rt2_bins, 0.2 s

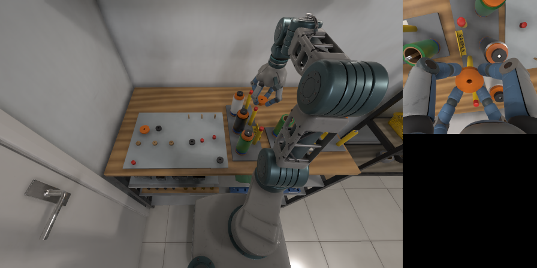R 538 -78 214, 0 1 -100, 79 61 1, 44, tips 0 -33 157, 32 0 157, 0 30 157, -31 0 157. Base. Head 2 55. Camera 12 165 686, 57 2 -82, 3 -100 0

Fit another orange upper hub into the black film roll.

0 123 90 128 128 128 124 209 128 128 128 128 128 128 128 128 128 128 128 128 128 128 128 128 128
